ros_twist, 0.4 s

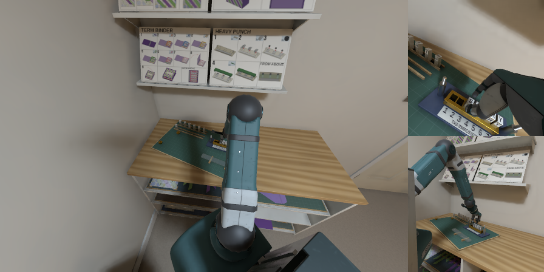R 549 -322 77, 21 13 -97, 60 -80 2, 10, tips 15 28 125, 15 65 125, 7 42 71. Base. Head -30 43. Camera 12 132 770, 63 -36 -69, -50 -87 0

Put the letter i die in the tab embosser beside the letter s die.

twist: {linear: {x: 0.002, y: 0.000, z: 0.037}, angular: {x: 0.00, y: 0.00, z: 0.00}}
gripper: {position: 0.014}
thumb: {thumb_x: -0.001, thumb_y: -0.005, thumb_z: 0.000}
index: {index_x: 0.000, index_y: 0.006, index_z: 0.000}
middle: {middle_x: 0.000, middle_y: 0.001, middle_z: 0.003}
cmd_vel: {linear: {x: 0.000, y: 0.000}, angular: {z: 0.000}}
head: {pan: 0.00, tilt: 0.00}
